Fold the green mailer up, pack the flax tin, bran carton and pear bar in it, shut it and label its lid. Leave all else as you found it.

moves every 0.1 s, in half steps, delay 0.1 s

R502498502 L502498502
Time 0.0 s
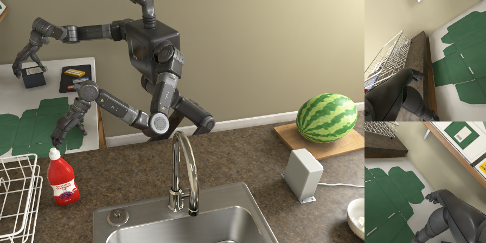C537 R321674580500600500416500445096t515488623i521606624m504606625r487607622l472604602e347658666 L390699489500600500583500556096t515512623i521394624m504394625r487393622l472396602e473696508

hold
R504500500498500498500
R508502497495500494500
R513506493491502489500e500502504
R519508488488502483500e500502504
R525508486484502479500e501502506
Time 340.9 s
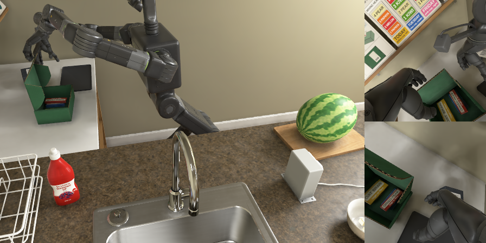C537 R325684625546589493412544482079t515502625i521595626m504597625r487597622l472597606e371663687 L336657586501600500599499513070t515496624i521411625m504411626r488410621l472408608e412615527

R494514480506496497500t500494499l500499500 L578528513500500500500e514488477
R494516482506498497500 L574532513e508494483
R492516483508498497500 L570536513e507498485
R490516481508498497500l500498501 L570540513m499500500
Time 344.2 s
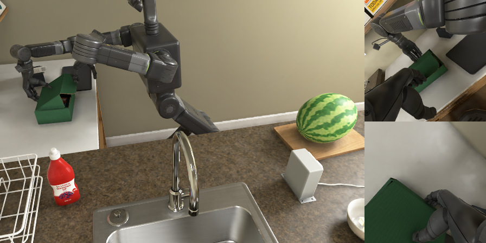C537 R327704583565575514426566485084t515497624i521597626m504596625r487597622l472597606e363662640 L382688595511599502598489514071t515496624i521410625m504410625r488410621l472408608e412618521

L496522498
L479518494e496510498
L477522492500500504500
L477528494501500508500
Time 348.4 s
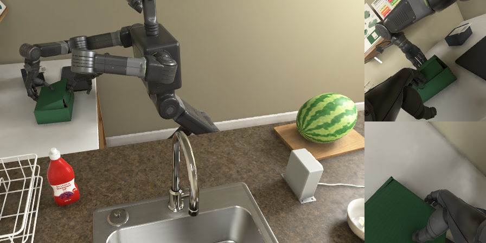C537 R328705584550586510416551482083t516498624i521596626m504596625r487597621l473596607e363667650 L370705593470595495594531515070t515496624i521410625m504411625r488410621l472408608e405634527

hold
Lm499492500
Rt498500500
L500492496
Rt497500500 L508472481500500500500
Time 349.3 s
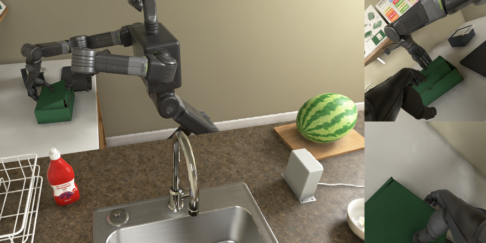C537 R328706584548587510415549482085t514496624i521596626m504596625r487597621l473596607e363666651 L371698587471596496595529513074t515496624i521410625m503403625r488410621l472408608e409629519

R510508503496500522500 L485470407501510488500m501506500e569482397
R510506501494500523500t500501500 L485470407503508490500e573482407
R510506501494500523500 L485470407503508490500m500502500
R510508503496500522500 L485472409501508490500
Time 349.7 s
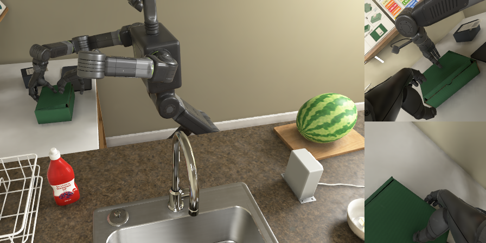C537 R329708584534594507408535481084t514497624i521596626m504596625r487597621l473596607e364669657 L369692569479598498597521508071t515496624i521410625m504409625r488410621l472408608e422624499

R508508503496500520500t501500500 L485472411501508490500
R506506501497500514500 L490482441501506492500
Rt501499500 L498490474
hold
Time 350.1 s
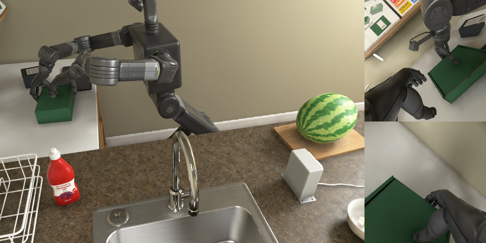C537 R330709584522597505405523480083t514498624i521596626m504596625r487597621l473596607e365671661 L366687552486599500599514503071t515496624i521410625m504410625r488410621l472408608e435623486

Rt502499500
Rt502499500
Rt502499500
hold
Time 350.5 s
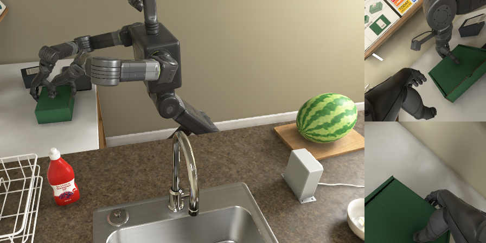C537 R330709584522597505405522480083t514498624i521596626m504596625r487597621l473596607e365671662 L366687552486599500599514503071t515496624i521410625m504410625r488410621l472408608e436623486

Rt502498500
hold
L500500504
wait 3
R495460513498498502500t502502500i500498500m500497500r500497500l500498501
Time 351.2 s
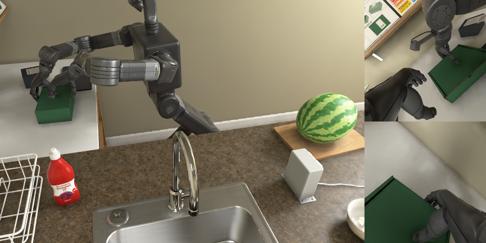C537 R330709584522597505405522480084t515497624i521596626m504596625r487597621l473596607e365671662 L366688552486599500599514503071t515496624i521410625m504410625r488410621l472408608e435623486

R487424531496492504500t501508500i500493500m500492500r500491500l500493503
R480418560493482511500t499513500i500489500m500488500r500487500l500489502
R480444586491472513500t499512500i500489500m500488500r500487500l500489502
R481468600487466515500t499512500i500489500m500488500r500488500l500489500e533490617
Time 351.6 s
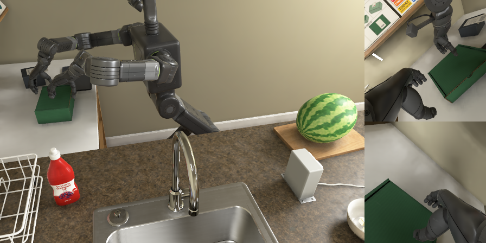C537 R327699589519598504405519474069t516505624i521589626m504589625r487588621l473589609e365667667 L366688552486599500599514503071t515496624i521410625m504410625r488410621l472408608e435623486

R482480602487464515500t500511500i500488500m500488500r500488500l500489500 L502498502
R483488600487464515500t500510500i500489500m500493500r500495500l500497500
R485490596487464513500t500502500i500494500m500495500r500496500l500496500
R483488596487464515500t500503500i500497500m500497500r500498500
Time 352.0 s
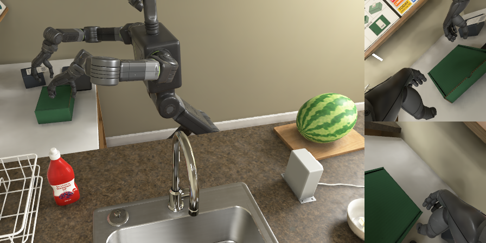C537 R323694609508600499413507451041t515519624i521574626m504574625r487574621l473576609e373666690 L366687553486599500599514503071t515496624i521410625m504410625r488410621l472408608e435623486

R483488596487464515500t500500499i500498500m499500500
R483488600487464515500t500507499i500495499m500499500
R485488600487464515500t500501500i500499500
R483488598487464515500t500505500i500498500m500498500
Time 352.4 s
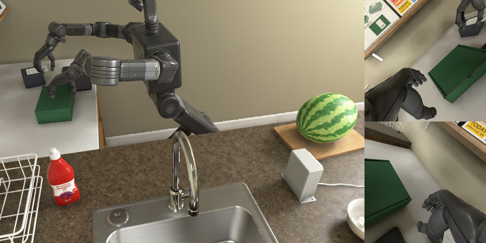C537 R319693628499600492428494431035t515521624i521570625m504573625r487572621l473574609e385664707 L366688552486599500599514503071t515496624i521410625m504410625r488410621l472408608e435623486

R483490596487464515500t500499500i500502500m500499500
R484496590484468518500t500499500i500502500
R486500584478474520500
R487506572472480521500
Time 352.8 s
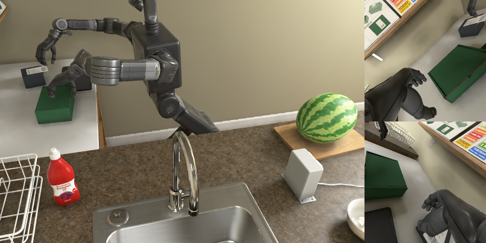C537 R315691647491598481447479418032t515523624i521570625m504571625r487572621l473574609e395662716 L366688552486599500599514503071t515496624i521410625m504410625r488410621l472408608e435623486

R488508561468484521500
R491514549466490521500e524500516
R490516543466494519500
R491518535464498520500
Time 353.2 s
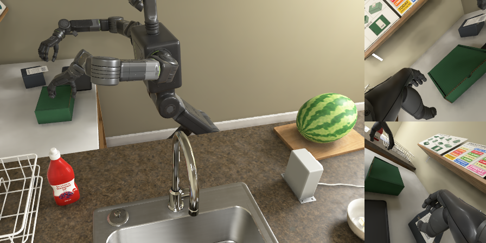C537 R312693659481590460461456419033t515522624i521571625m504571625r487572621l473574609e402661721 L366688553486599500599514503071t515496624i521410625m504410625r488410621l472408608e435623486

R491518531464500520500e510546497
R493520527464502520500e509568489
R493522527464502518500e506586479
R493522527464502518500e501592468
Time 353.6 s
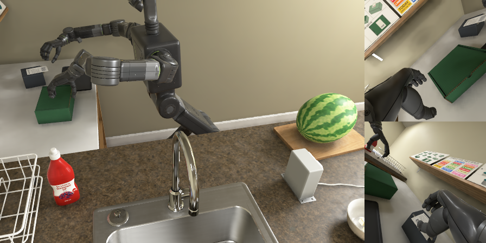C537 R310696665470574440469433433033t515522624i521571625m504571625r487572621l473574609e404669721 L366687552486599500599514503071t515496624i521410625m504410625r488410621l472408608e435623486

R492522525464500518500e496598454
R494522523462500518500e489594443
R494522521465500515500e480580438
R495514513477500510500e483548453
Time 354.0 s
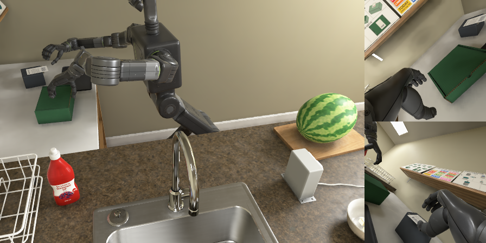C537 R307700670462552424477415453033t515522624i521571625m504571625r487572621l473574609e403687713 L366688552486599500599514503071t515496624i521410625m504410625r488410621l472408608e435623486

hold
hold
hold
hold
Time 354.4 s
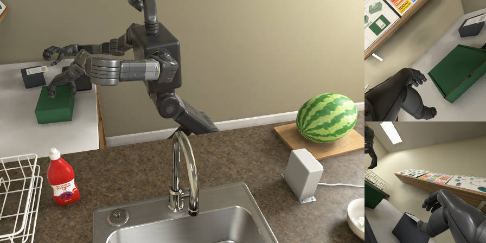C537 R307702672460542419481409462033t515522624i521571625m504571625r487572621l473574609e401693707 L366688552486599500599514503071t515496624i521410625m504410625r488410621l472408608e435623486

hold
R496508484500502500500
R489520471e491526471
R486526463500502500500e486534459
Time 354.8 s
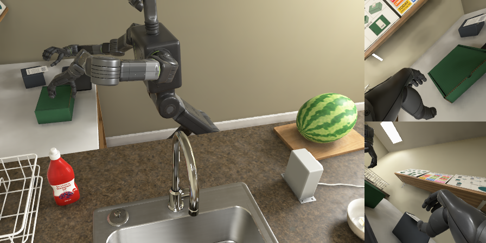C537 R306703670459542419481409462033t515522624i521571625m504571625r487572621l473574609e401693707 L366687553486599500599514503071t515496624i521410625m504410625r488410621l472408608e435623486

R485524465500502500500e486530461 L502498498
R487518469e487520469
R490510475e490514475
R497504486
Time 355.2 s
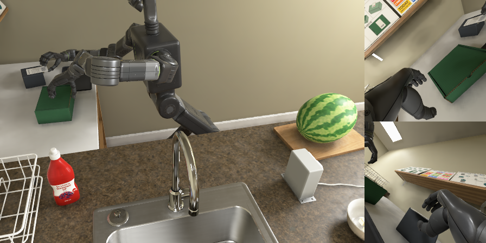C537 R303708664459542419481409462033t515522624i521571625m504571625r487572621l473574609e398699699 L366688552486599500599514503071t515496624i521410625m504410625r488410621l472408608e435623486

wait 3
R502496498
Rt500502500i500497500m500498500r500498500l500498500 Lt500497500i500502500m500503500r500503500l500505501
Rt500504500i500495500m500495500r500495500l500496500 Lt500491500i500508500m500508500r500509500l500511501
Ri500495500l500496500 Lt500487500i500512500m500512500r500512500l500513500
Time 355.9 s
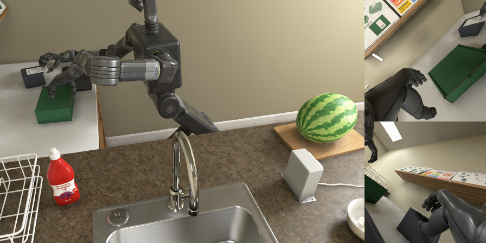C537 R302708663459542419480409462033t515523624i521570625m504570625r487571621l473573609e398700698 L366687552486599500599514503070t515496624i521410625m504411625r488411621l473410609e435623486

Rt500503500i500495500m500495500r500495500l500495500 Lt500488500i500512500m500512500r500512500l500511500
Rt500503500i500495500m500495500r500495500l500495500 Lt500490500i500512500m500512500r500512500l500511500
Ri500495500m500495500r500495500l500495500 Lt500491500i500512500m500512500r500511500l500505500
Rt500503500i500495500m500495500r500495500l500495500 Lt500491500i500506500m500505500r500505500l500505500
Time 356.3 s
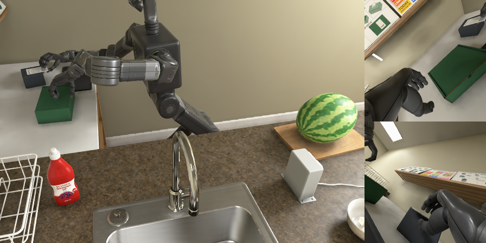C537 R302708662459542419480409462022t515527624i521564625m504564625r487565621l473567609e398700698 L366687552486599500599514503041t515481624i521425626m504426625r488426621l473426609e435623486

Rt500503500i500495500m500495500r500495500l500495500 Lt500497500i500505500m500504500r500504500l500503500
Rt500503500i500494500m500495500r500495500l500495500 Lt500497500m500502500
Rt500504500i500494500m500495500r500495500l500495500 Lm500501500
Rt500504500i500494500m500495500r500495500l500495500 Lt501493499i500504499m500502500
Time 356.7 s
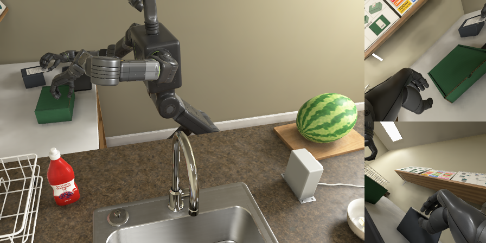C537 R302708662459542419480409462012t515530624i521557626m504558625r487559622l473561609e398700698 L366687552486599500599514503026t515475624i521433626m504433625r488433621l473431609e435623486

Rt500504501i500495500m500495500r500495500l500494500 Lt500499500i500501500m500501500
Rt500504500i500499499m500499499r500495500 Li500499500
Rt500505500i500500499m500500499r500497500 Lt499502500
Rt500506500i500500499 Li500499500
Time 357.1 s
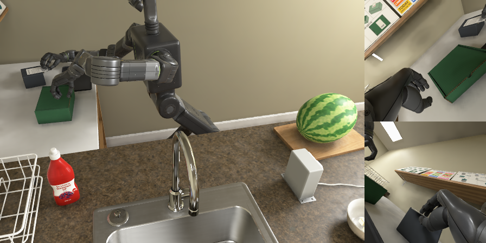C537 R302708663458542419481409462003t515535625i521553626m504554626r487552622l473554610e398700698 L366687552486599500599514503022t515472624i521435625m504434625r488434621l473431609e435623486

Rt500503500i500501499
Rt500504498i500494498r500499499l500495500
Rt500508496i499491497m500498499r500498499
R502496498t501511496i499490497
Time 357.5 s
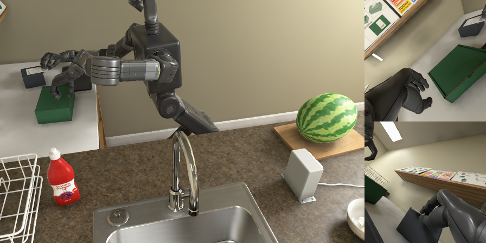C537 R302708663459542419481409463000t515537625i521552626m504554625r487551622l473552610e398700698 L366687552486599500599514503023t515472624i521434625m504434625r488434621l473431609e435623486

R502482500m500498499
R504462500e506502503
R508438501e513504507
R516422500t501509497e519504512 L502498500
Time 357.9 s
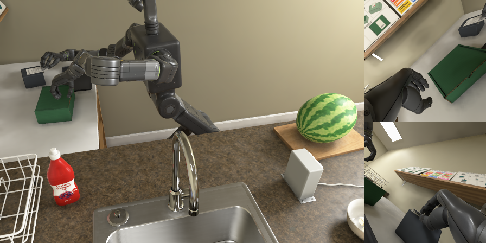C537 R302705662459542419480409462000t515539624i521551626m504552624r487550621l473549609e398700698 L366688552486599500599514503023t515472624i521434625m504434625r488434621l473431609e435623486

R528408497500502500500e531502525 L489496511501498494500
R539406486498504500500e541502532 L474494525501496488500
R550426459496508498500m500497499e557512531 L457492538502494482500
R558452432494510497500 L450492545504492478500
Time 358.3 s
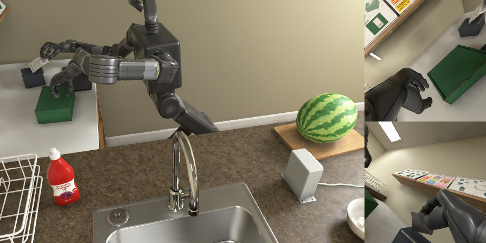C537 R306689662458543420480410463000t515540624i521550626m504553624r487550621l473548609e404701702 L363687555490600500599510504023t515473624i521434625m504434625r488434621l473431609e432622489

R564476412493514495500 L446490549504492476500e441490572
R563486406493516495500 L446492547504492476500e443494576
R565492401491516495500 L444490550504492476500
R565494401491514495500 L446492547504492476500
